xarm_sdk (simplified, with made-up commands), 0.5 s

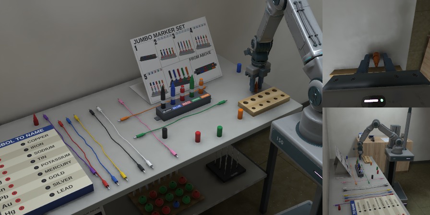R -55 -504 23, 0 1 -100, -99 -12 0, 36. Base. Camera 1008 775 1055, -34 -74 -58, -90 43 -2
arm.set_servo_cartesian([-54.6, -503.6, 22.5, -179.8, 0.4, -82.9])
arm.set_gripper_position(279)
base.move(0.0, 0.0, 0.0)

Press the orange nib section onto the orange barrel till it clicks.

arm.set_servo_cartesian([-55.1, -504.0, 17.8, -179.8, 0.3, -82.9])
arm.set_gripper_position(1)
base.move(-0.1, -0.1, 0.0)
